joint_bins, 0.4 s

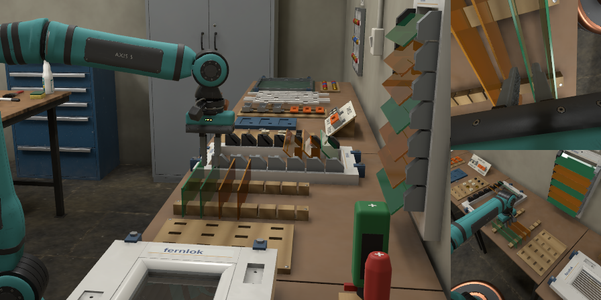R joints 5 -9 110 0 80 -77, 554 -39 105, -1 0 -100, -95 30 1, 20. Base. Camera 393 -1343 483, 14 96 -26, 99 -15 -1

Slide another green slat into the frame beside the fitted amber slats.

128 129 141 128 112 128 45 128 128 128
